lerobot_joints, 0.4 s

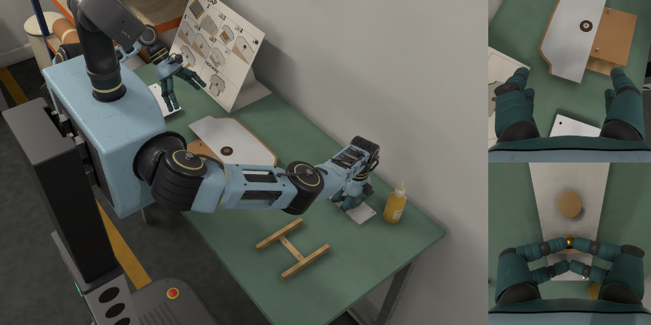R joints 63 22 -78 39 73 -72 17, 592 -253 841, 0 0 -100, 100 1 0, 5, tips 19 -10 108, 19 11 108, -19 6 108, -19 -7 108. L joints -15 41 22 111 84 -90 22, 391 316 971, 21 -62 -75, -95 -31 -1, 112, tips 19 66 131, 19 -66 131, -19 -66 131, -19 66 131. Torso joints 790. Base. Camera -197 -825 2004, 40 56 -73, 81 -58 0
{"right_j1.pos": 63.4, "right_j2.pos": 22.0, "right_j3.pos": -78.2, "right_j4.pos": 39.1, "right_j5.pos": 73.1, "right_j6.pos": -71.7, "right_j7.pos": 16.8, "right_grip.pos": 4, "right_thumb_x.pos": 18.6, "right_thumb_y.pos": -10.0, "right_thumb_z.pos": 108.1, "right_index_x.pos": 18.6, "right_index_y.pos": 11.2, "right_index_z.pos": 108.0, "right_middle_x.pos": -18.6, "right_middle_y.pos": 5.9, "right_middle_z.pos": 107.9, "right_ring_x.pos": -18.6, "right_ring_y.pos": -7.2, "right_ring_z.pos": 107.7, "left_j1.pos": -14.9, "left_j2.pos": 41.1, "left_j3.pos": 21.8, "left_j4.pos": 110.9, "left_j5.pos": 84.1, "left_j6.pos": -90.3, "left_j7.pos": 21.7, "left_grip.pos": 100, "left_thumb_x.pos": 18.6, "left_thumb_y.pos": 66.4, "left_thumb_z.pos": 131.0, "left_index_x.pos": 18.6, "left_index_y.pos": -66.0, "left_index_z.pos": 130.8, "left_middle_x.pos": -18.6, "left_middle_y.pos": -66.3, "left_middle_z.pos": 131.3, "left_ring_x.pos": -18.6, "left_ring_y.pos": 66.4, "left_ring_z.pos": 131.1, "t1.pos": 790.0, "forward.pos": 0.0, "left.pos": 0.0, "turn_left.pos": 0.0}

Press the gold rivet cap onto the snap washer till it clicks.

{"right_j1.pos": 64.2, "right_j2.pos": 24.3, "right_j3.pos": -78.0, "right_j4.pos": 43.6, "right_j5.pos": 72.9, "right_j6.pos": -73.7, "right_j7.pos": 19.0, "right_grip.pos": 0, "right_thumb_x.pos": 18.6, "right_thumb_y.pos": -4.7, "right_thumb_z.pos": 104.8, "right_index_x.pos": 18.6, "right_index_y.pos": 2.6, "right_index_z.pos": 102.9, "right_middle_x.pos": -18.6, "right_middle_y.pos": -1.7, "right_middle_z.pos": 102.7, "right_ring_x.pos": -18.6, "right_ring_y.pos": 0.7, "right_ring_z.pos": 102.6, "left_j1.pos": -15.0, "left_j2.pos": 41.1, "left_j3.pos": 21.9, "left_j4.pos": 111.0, "left_j5.pos": 84.1, "left_j6.pos": -90.3, "left_j7.pos": 21.7, "left_grip.pos": 100, "left_thumb_x.pos": 18.6, "left_thumb_y.pos": 66.4, "left_thumb_z.pos": 131.0, "left_index_x.pos": 18.6, "left_index_y.pos": -65.9, "left_index_z.pos": 130.9, "left_middle_x.pos": -18.6, "left_middle_y.pos": -66.4, "left_middle_z.pos": 131.2, "left_ring_x.pos": -18.6, "left_ring_y.pos": 65.6, "left_ring_z.pos": 130.9, "t1.pos": 790.0, "forward.pos": 0.0, "left.pos": 0.0, "turn_left.pos": 0.0}
